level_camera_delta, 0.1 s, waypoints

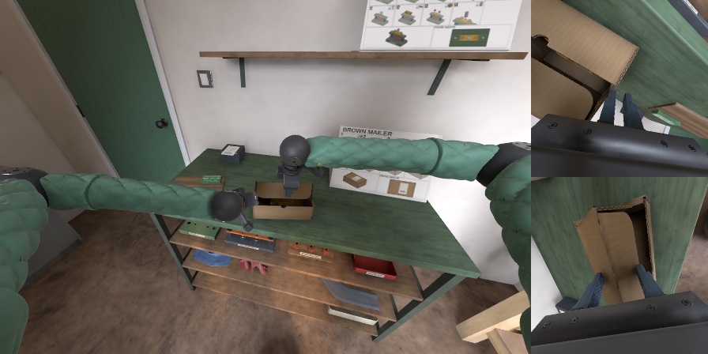R 87 426 533, 2 93 37, -4 37 -93, 57. L -63 476 517, 21 60 77, -95 32 2, 14. Base. Head 3 35. Camera 563, 0 58 81, 100 0 0

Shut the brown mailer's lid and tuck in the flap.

R500520494516500499499 L501504501499500501500 B500500500 E499500
